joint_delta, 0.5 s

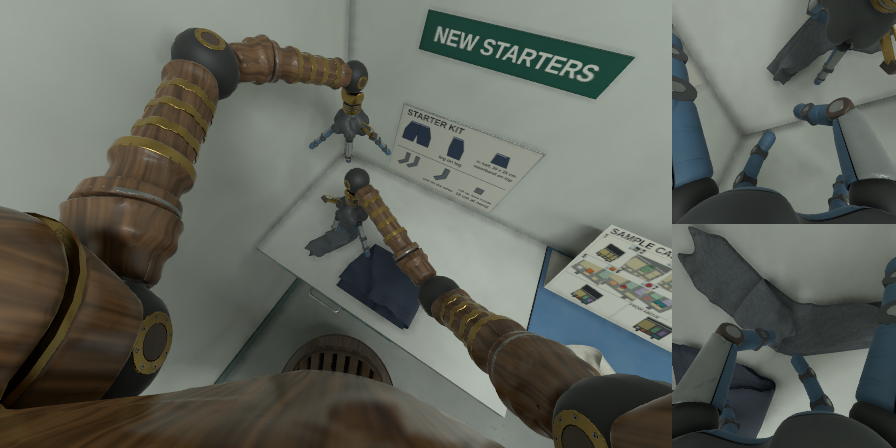R joints 2 28 -43 81 22 -101 94, 632 52 857, -3 4 -100, 61 -79 -6, 40, tips 0 -30 179, 146 0 157, 0 30 179, -146 0 157. L joints 15 97 -120 64 111 -66 46, 836 90 1074, 0 0 -100, -100 -6 0, 46, tips 0 32 179, 146 0 157, 0 -33 179, -146 0 158. Torso joints 506. Base. Head 10 58. Camera 107 13 1735, 52 9 -85, 18 -98 0

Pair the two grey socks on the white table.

R497502498518490481510499t500499500i499500500m500500500r501500501 L500500500500500500500501t500500500i500500500m500500500r500500500 B500500500 E499500
